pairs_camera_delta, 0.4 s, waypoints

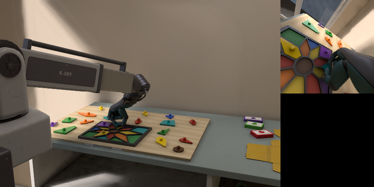R -101 144 1376, 0 97 24, -80 -15 58, 0, tips 18 36 102, 20 59 102, 7 34 77, -8 30 70, -18 31 63. Base. Camera 489, 0 -97 -24

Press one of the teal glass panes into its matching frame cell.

position x=+0 y=-3 z=+0 rotation rx=-0.1 ry=-0.1 rz=-0.1 grip=+1 thumb thumb_x=+0 thumb_y=+1 thumb_z=+0 index index_x=-1 index_y=-4 index_z=+0 middle middle_x=+0 middle_y=+0 middle_z=-1 ring ring_x=+0 ring_y=+0 ring_z=-3 little little_x=+1 little_y=+0 little_z=-1 | base forward=+0 left=-1 turn_left=+0.0
